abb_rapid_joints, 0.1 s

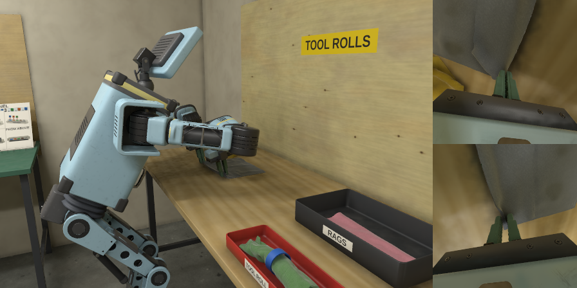R joints 112 33 -92 125 67 -87 -2, 427 -92 22, 22 4 -97, 97 9 23, 13. L joints 112 39 -92 131 67 -89 7, 409 134 22, 21 1 -98, -97 -8 -21, 3. Torso joints 352. Base. Camera -137 -1403 501, 37 90 -24, 92 -38 -2
T_ROB_R: MoveAbsJ [112.3,33.0,-92.3,125.5,67.0,-87.1,-1.9], vmax, fine, tool0;
T_ROB_R: g_MoveTo 12.6;
T_ROB_L: MoveAbsJ [112.0,39.5,-92.4,131.2,67.1,-89.4,6.9], vmax, fine, tool0;
T_ROB_L: g_MoveTo 2.6;
Set_torso [352.4];
Set_base [0.0,0.0,0.0];

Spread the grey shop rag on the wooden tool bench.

T_ROB_R: MoveAbsJ [112.3,32.7,-92.2,124.8,67.9,-87.3,-2.4], vmax, fine, tool0;
T_ROB_R: g_MoveTo 22.2;
T_ROB_L: MoveAbsJ [111.9,39.4,-92.4,130.9,67.6,-89.5,6.8], vmax, fine, tool0;
T_ROB_L: g_MoveTo 19.6;
Set_base [0.0,-0.2,0.0];
